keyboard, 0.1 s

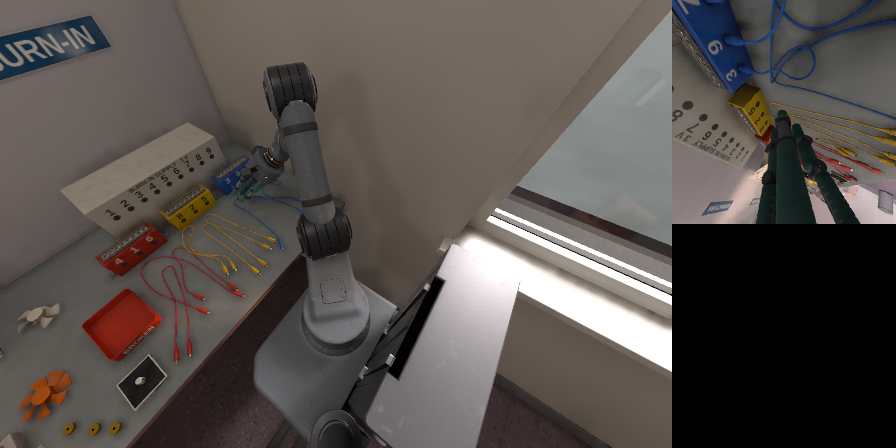R -341 626 572, -71 70 -8, 69 71 9, 24. Base. Camera 725, 0 82 58, 100 0 0

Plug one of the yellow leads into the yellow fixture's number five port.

> d7 r2 s12 i1 q7 l1
